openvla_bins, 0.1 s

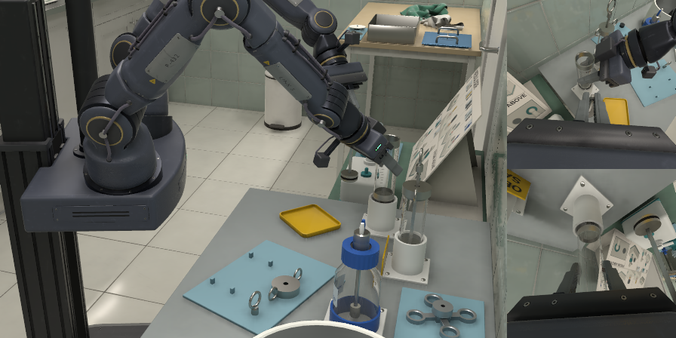R 280 -9 1323, 63 50 59, -46 -37 81, 43. L 215 -109 1361, 31 92 -26, -89 18 -42, 8. Base. Camera 1486, 1 -91 -41

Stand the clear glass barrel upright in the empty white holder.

128 133 130 128 128 128 72 128 128 128 128 128 128 0 128 128 128
